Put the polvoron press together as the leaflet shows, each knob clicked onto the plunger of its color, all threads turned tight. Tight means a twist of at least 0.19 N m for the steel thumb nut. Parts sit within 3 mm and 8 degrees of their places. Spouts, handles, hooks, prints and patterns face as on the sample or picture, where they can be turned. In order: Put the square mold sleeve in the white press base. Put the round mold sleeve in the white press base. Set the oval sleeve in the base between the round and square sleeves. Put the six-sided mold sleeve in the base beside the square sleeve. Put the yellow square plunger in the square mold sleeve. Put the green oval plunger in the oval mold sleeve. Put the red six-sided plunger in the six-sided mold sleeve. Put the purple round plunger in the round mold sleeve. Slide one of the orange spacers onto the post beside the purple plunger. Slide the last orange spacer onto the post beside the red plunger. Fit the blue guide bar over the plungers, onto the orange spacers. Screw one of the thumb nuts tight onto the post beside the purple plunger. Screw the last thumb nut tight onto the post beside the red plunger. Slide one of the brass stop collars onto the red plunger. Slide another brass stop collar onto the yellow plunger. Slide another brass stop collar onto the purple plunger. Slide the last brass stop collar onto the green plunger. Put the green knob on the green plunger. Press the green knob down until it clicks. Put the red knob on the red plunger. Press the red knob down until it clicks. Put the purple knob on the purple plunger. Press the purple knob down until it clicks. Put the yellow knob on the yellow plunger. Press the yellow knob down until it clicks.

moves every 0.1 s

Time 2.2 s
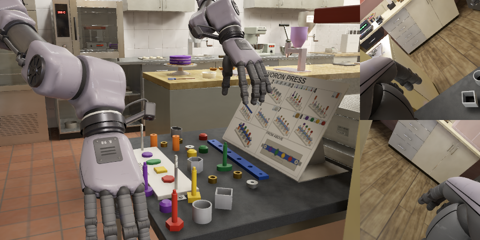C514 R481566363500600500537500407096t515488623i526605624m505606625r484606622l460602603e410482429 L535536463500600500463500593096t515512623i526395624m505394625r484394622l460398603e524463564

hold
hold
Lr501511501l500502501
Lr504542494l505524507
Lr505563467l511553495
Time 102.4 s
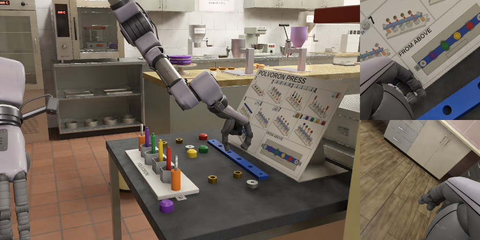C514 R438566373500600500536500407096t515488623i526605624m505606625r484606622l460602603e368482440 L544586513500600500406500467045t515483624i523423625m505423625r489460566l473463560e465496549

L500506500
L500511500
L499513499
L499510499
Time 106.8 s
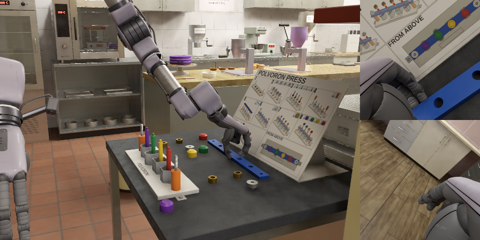C514 R438566373500600500536500407096t515488623i526605624m505606625r484606622l460602603e368482440 L544593513500600500406500467027t515475624i522433625m505433625r488459557l473462553e463499542

L496482498
L491470496
L481463492r500499499l500499499
L471461488500499500500
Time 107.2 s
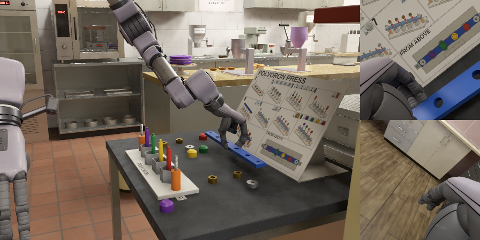C514 R438566373500600500536500407096t515488623i526605624m505606625r484606622l460602603e368482440 L541584512500600500406500467027t515475624i522433625m505433625r488458556l473461552e463495553

L464465485
L460470482
L457475481
L455478481500499501500
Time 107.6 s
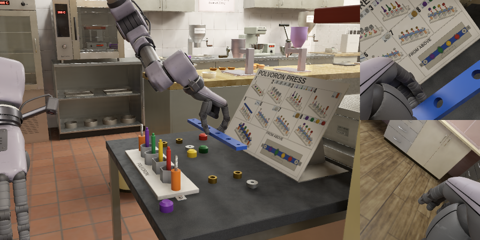C514 R438566373500600500536500407096t515488623i526605624m505606625r484606622l460602603e368482440 L526570505501600500406501466027t515475624i522433625m505433625r488457555l472461551e458494562

L454481480
L453484479
L452487479
L451491479500499500500
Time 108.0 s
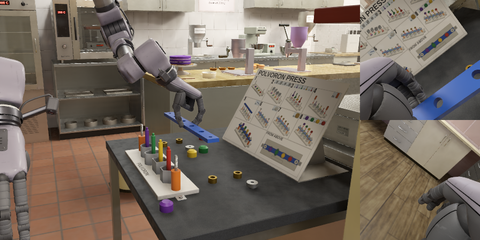C514 R438566373500600500536500407096t515488623i526605624m505606625r484606622l460602603e368482440 L504562496500600500406500465027t515475624i522433625m505433625r488457555l472461551e443500560

L452495479
L457500481
L467508486500500501500
L482510492
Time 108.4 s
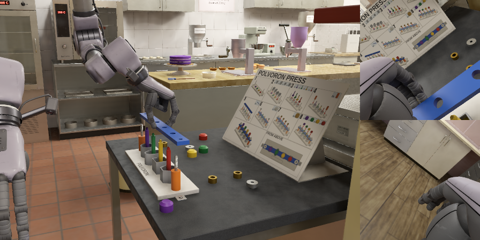C514 R438566372500600500536500407096t515488623i526605624m505606625r484606622l460602603e368482440 L486562488500600500407500464027t515475624i522433625m505433625r488457555l472461551e422506551

L492506496
hold
hold
hold
hold
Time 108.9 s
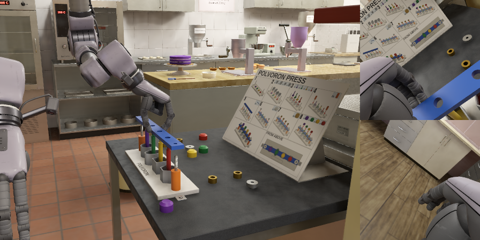C514 R438566373500600500536500407096t515488623i526605624m505606625r484606622l460602603e368482440 L484563487500600500407500464027t515475624i522433625m505433625r488457555l472461551e420507549

hold
L501502501501499501500
L501505502
L501506501
L500505500501500500500
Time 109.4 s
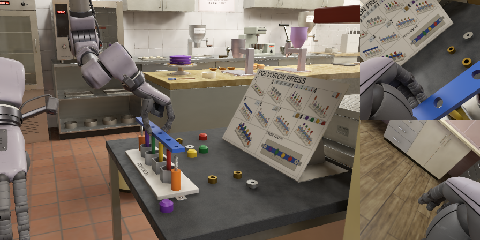C514 R438566373500600500536500407096t515488623i526605624m505606625r484606622l460602603e368482440 L484565488499600501407499463027t515475624i522433625m505433625r488457555l472461551e420507549

L500505499
L500505500
L500505500
L500505500
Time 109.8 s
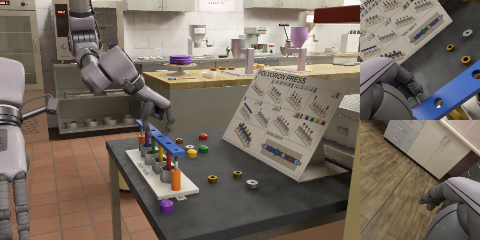C514 R438566373500600500536500407096t515488623i526605624m505606625r484606622l460602603e368482440 L484567488499600502407500463027t515475624i522433625m505433625r488457555l472461551e420507548

L500504500
L500504500
L500505500
L500505500
